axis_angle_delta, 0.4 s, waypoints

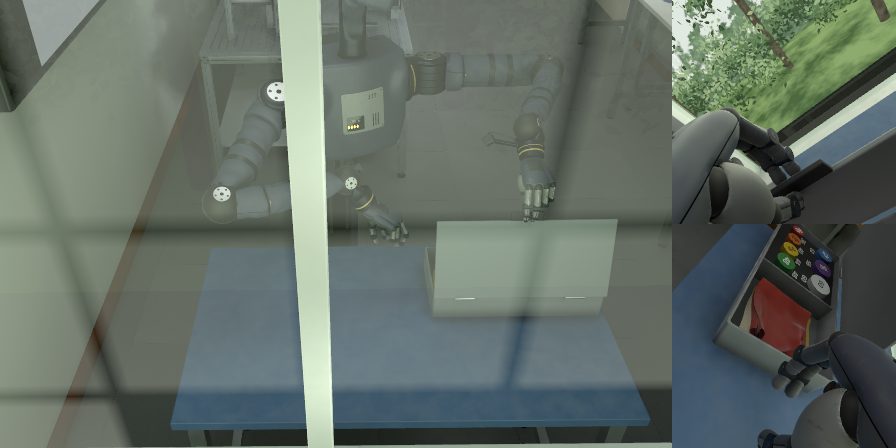R 356 -39 152, 0 0 -100, 50 87 0, 36, tips 15 21 124, 23 72 126, 7 73 125, -10 40 66, -22 39 60. L 563 236 293, 30 -12 -95, -87 37 -32, 12, tips 15 -33 124, 23 -60 125, 6 -60 125, -10 -40 66, -22 -39 59. Base. Camera 1601 -699 1272, -74 31 -60, 39 92 -2

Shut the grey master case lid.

right position: 0.0 0.0 0.0; rotation: -0.66 -0.73 -0.16 0.1; thumb: 0.0 0.0 -0.1; index: 0.0 0.0 0.0; ring: 0.0 0.0 -0.1; little: 0.0 -0.1 0.0
left position: -4.7 2.1 -2.1; rotation: -0.40 -0.92 0.01 8.8; gripper: 1.2; thumb: 0.0 0.0 0.0; index: 0.1 0.0 0.1; middle: 0.0 0.0 0.0; ring: 0.0 0.0 0.0; little: 0.0 0.0 0.0
base: 0.0 0.0 0.0
